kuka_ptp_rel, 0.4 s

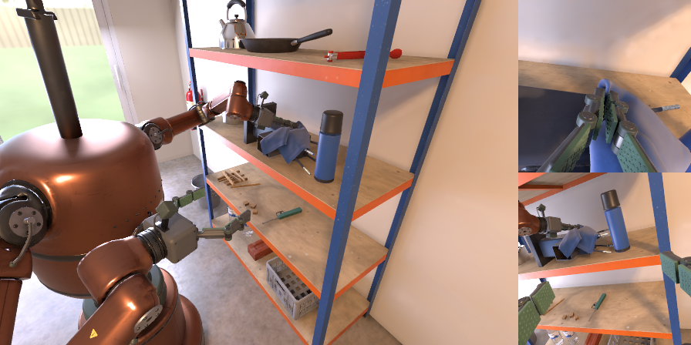R joints 25 53 -1 131 -85 41 -18, 488 -73 1096, 45 89 -7, 89 -45 -2, 138. L joints 24 84 12 124 -142 86 60, 616 506 1099, 81 46 -36, 50 -87 0, 4. Torso joints 288. Camera 658 -537 1455, -16 85 -49, 98 18 -1

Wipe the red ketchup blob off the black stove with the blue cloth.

R: PTP_REL {A1 -0.01, A2 -0.06, A3 -0.03, A4 -0.13, A5 0.09, A6 0.03, A7 -0.16}
L: PTP_REL {A1 -1.01, A2 0.68, A3 1.14, A4 1.76, A5 0.69, A6 1.04, A7 1.13}
L: GRIP(0.0)
